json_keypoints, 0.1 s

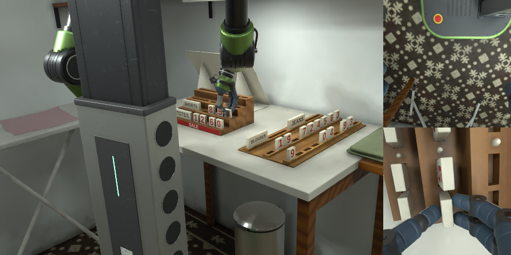R 509 82 947, 22 8 -97, 96 -19 21, 11, tips 0 -15 145, 12 13 146, -12 13 147. L 92 222 773, 2 -1 -100, -100 9 -2, 126, tips 0 75 145, 12 -74 147, -12 -74 147. Base. Camera -772 -704 1398, 75 57 -33, 59 -81 -7
{"right": {"points": [482.6, 72.9, 1063.4, 494.6, 84.9, 943.6, 524.2, 79.2, 949.9], "thumb": [0.0, -14.7, 144.6], "index": [11.5, 13.4, 146.4], "middle": [-11.5, 12.9, 146.6]}, "left": {"points": [89.0, 222.2, 892.7, 19.3, 228.3, 770.9, 164.7, 214.7, 774.6], "thumb": [0.0, 75.2, 145.4], "index": [11.5, -74.1, 146.5], "middle": [-11.5, -74.1, 146.5]}, "base": [0.0, 0.0, 0.000]}

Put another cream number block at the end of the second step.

{"right": {"points": [482.3, 73.1, 1065.6, 490.7, 85.8, 945.0, 527.5, 78.7, 952.9], "thumb": [0.0, -20.7, 144.6], "index": [11.5, 19.4, 146.4], "middle": [-11.5, 19.9, 146.6]}, "left": {"points": [89.0, 222.2, 892.7, 19.2, 228.4, 771.0, 164.6, 214.8, 774.5]}}
